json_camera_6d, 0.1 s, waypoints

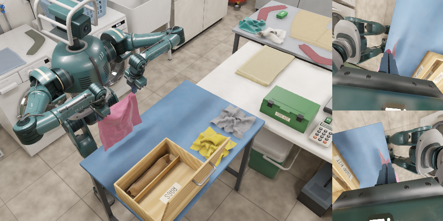R -316 35 1376, -15 55 82, -72 -63 29, 3. L -163 -103 1481, -15 56 82, 73 62 -28, 2. Base. Camera 2084, -4 -70 -72
{"right": {"position": [-0.316, 0.035, 1.376], "rotation": [-0.676, 0.550, -0.491, -0.721, -0.631, 0.286], "gripper": 0.003}, "left": {"position": [-0.163, -0.103, 1.481], "rotation": [0.661, -0.555, 0.505, 0.734, 0.617, -0.283], "gripper": 0.002}, "base": [0.000, 0.000, 0.000]}

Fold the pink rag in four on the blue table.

{"right": {"position": [-0.316, 0.035, 1.375], "rotation": [-0.677, 0.547, -0.492, -0.721, -0.629, 0.292], "gripper": 0.005}, "left": {"position": [-0.163, -0.103, 1.482], "rotation": [0.662, -0.553, 0.506, 0.734, 0.614, -0.288], "gripper": 0.003}, "base": [0.000, 0.000, 0.000]}
